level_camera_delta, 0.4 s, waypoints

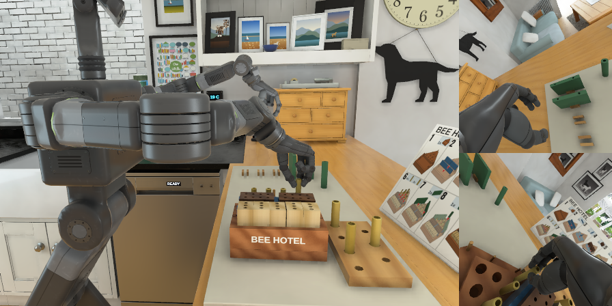R 169 259 767, 16 99 1, 90 -15 40, 5, tips 14 36 124, 21 56 126, 3 56 126, -10 40 66, -21 39 60. L 159 139 1295, 1 100 0, -96 0 -27, 44, tips 15 -17 125, 24 -76 126, 6 -76 125, -10 -40 67, -21 -39 60. Base. Camera 404, -1 23 97, 100 2 0

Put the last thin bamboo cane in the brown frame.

R499504500500500500495t500507498i500497499m501495498r501500500l500500500 L500500500500500500499t500500500i499499500m500500500r500500500l499500500 B500500500
